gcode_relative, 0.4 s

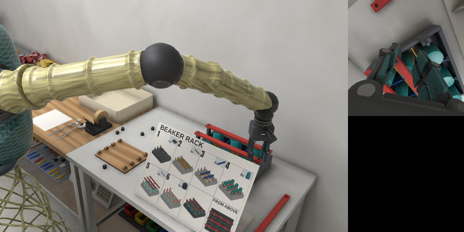R 853 -613 154, 3 1 -100, -82 57 -2, 38. Camera -37 -1252 926, 52 69 -50, 81 -59 2

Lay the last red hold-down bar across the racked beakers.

G91 G1 X1.8 Y-51.9 Z-13.4 A-0.2 B0.9 C-16.4 S37.7
